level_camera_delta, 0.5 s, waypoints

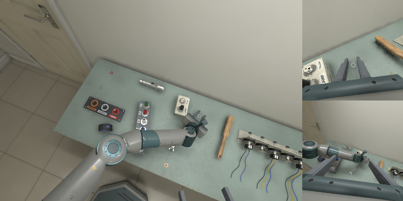R 182 488 -107, -8 50 86, 99 10 3, 128. L 342 827 227, 56 60 57, 72 0 -70, 32. Base. Camera 1656, 5 93 35, 100 -5 0

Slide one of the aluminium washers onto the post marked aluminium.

R500500500500500500500 L498515499500500500494
